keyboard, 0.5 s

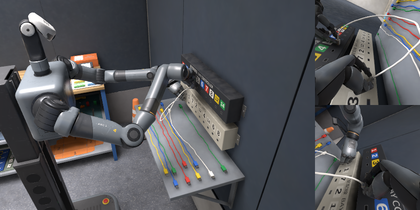R 165 587 1067, 55 82 17, -1 -20 98, 5, tips 12 30 124, 24 58 126, 6 45 64, -14 43 56. L 120 745 1208, 57 81 14, -53 23 82, 5, tips 17 -31 124, 25 -60 125, 6 -45 64, -14 -43 57. Base. Camera 870, -2 55 84, 100 4 0

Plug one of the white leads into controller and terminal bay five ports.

R> a12 f4 s5 e2 j4 z11 thumb 3 -7 0 index 1 10 -1 middle 0 0 6 ring 0 -3 6 L> a15 f5 s6 k1 q2 j6 z8 thumb 1 6 0 index 1 -8 0 middle 0 2 7 ring 0 3 7
